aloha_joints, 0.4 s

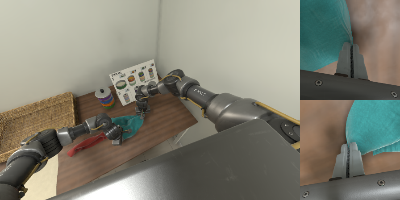R joints 69 4 -121 61 -50 -3 -23, 525 -99 31, 1 3 -100, 11 99 3, 2. L joints 50 18 -92 91 -70 -40 49, 389 103 34, 4 -4 -100, -96 28 -5, 2. Torso joints 927. Base. Camera 121 -23 813, 56 -19 -81, -32 -95 0
[0.865, 0.315, -1.599, 1.587, -1.222, -0.692, 0.854, 0.02, 1.202, 0.073, -2.106, 1.058, -0.879, -0.061, -0.395, 0.02, 0.927, 0.000, 0.000, 0.000]

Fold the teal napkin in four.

[0.895, 0.397, -1.537, 1.738, -1.248, -0.717, 0.982, 0.03, 1.237, 0.146, -2.005, 1.187, -0.940, -0.129, -0.183, 0.03, 0.927, 0.000, 0.000, 0.000]
